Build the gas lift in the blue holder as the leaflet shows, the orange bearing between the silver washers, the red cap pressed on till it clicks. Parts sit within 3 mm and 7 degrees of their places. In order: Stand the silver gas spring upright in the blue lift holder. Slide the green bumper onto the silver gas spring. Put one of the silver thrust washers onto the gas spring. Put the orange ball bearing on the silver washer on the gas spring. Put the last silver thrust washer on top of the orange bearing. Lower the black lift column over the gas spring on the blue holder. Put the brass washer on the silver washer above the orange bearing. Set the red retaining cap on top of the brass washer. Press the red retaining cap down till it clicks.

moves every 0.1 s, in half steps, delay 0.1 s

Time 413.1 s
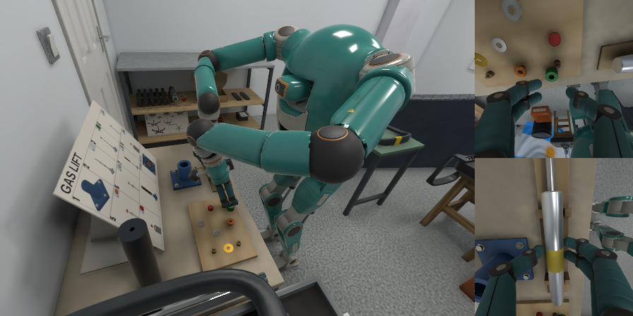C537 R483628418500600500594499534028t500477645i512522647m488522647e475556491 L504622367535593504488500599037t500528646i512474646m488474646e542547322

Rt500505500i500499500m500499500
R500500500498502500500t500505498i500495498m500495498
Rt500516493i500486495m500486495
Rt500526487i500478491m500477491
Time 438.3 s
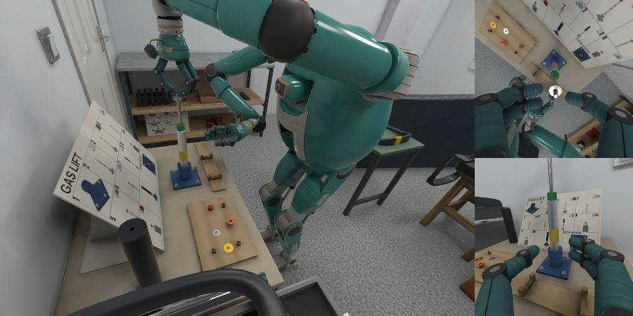C537 R487606421424498435435501576045t500469645i512531647m488531647e481569500 L462555398500600500413500550031t500525630i512477631m488476631e521508353

L544546424503500495500
L548566435
L549578448500500498500
L548580453
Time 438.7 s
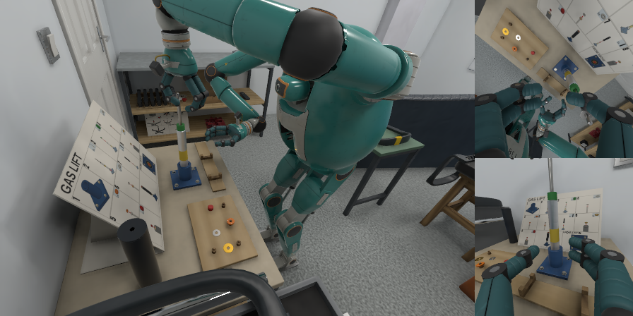C537 R487606420424498435435501576045t500469645i512531647m488531647e481569500 L471563383503600502413502550033t500525630i512476631m488476631e529512337

L548584453
L548586453
L549586458e543530454
L546584459500498502500
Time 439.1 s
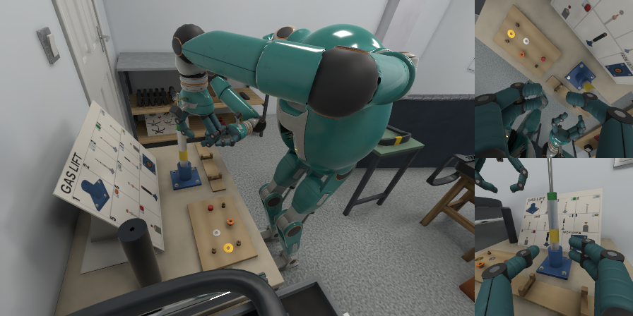C537 R487606420424498435435501576045t500469645i512531647m488531647e481569500 L481582372504600502413502550033t500525630i512476631m488476631e538521324

L546586459
L547586457
L547586457498500502500
L546586459
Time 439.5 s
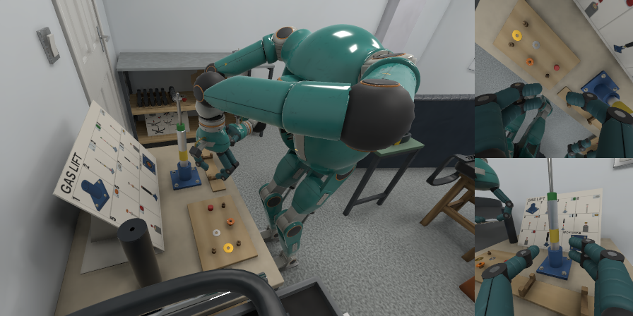C537 R487606421424498435435501576045t500469645i512531647m488531647e481570500 L492601363503600502413501549033t500525630i512476631m488476631e548528316

L546584459500500502500
L544580461499498504500
L536566467
L526548475498500502500e521510490
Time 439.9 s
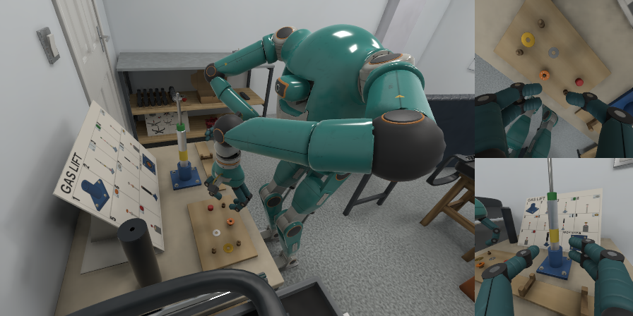C537 R487606420424498435435501576045t500469645i512531647m488531647e481570500 L502619354501600501413500549033t500525630i512476631m488476631e558536310

L513526487
hold
hold
hold
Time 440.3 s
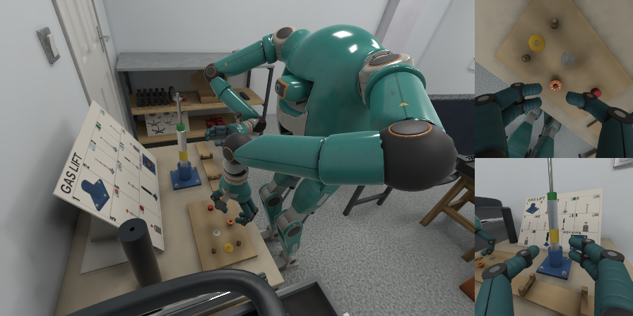C537 R487606421424498435435501576045t500469645i512531647m488531647e481570500 L506626350500600500413500549033t500525630i512476631m488476631e560537309

L498516502
L497534503
L498538502
L498532500t500494500i500505500m500505500
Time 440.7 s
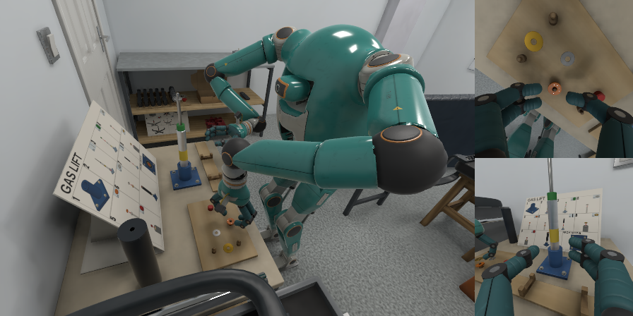C537 R487606421424498435435501576045t500469645i512531647m488531647e481570500 L505631351500600500413500549033t500525630i512476631m488476631e559539309

L500520500t500493500
Li500505500m500506500
Li500505500m500506500
Lt500498500i500505500m500506500
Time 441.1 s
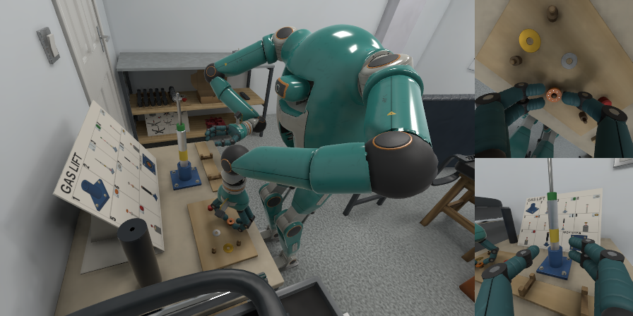C537 R487606421424498435435501576045t500469645i512531647m488531647e481570500 L505634351500600500413500549021t500519630i512481631m488481631e559542310

Li500505500m500506500
L500500500500502500500t500497500i500505500m500506500
Lt500499500i500505500m500503500
Lt500500499i500501499m500501499
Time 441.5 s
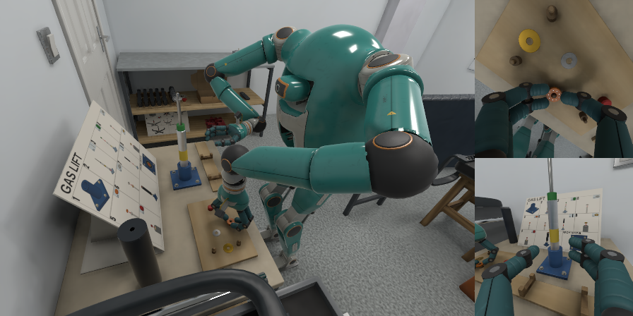C537 R487606421424498435435501576045t500469645i512531647m488531647e481570500 L505634351500600500413500550015t500518630i512486631m488486632e559542310

Lt500498498i500502498m500503498
Lt500496498i500502498
Lt500497498
hold
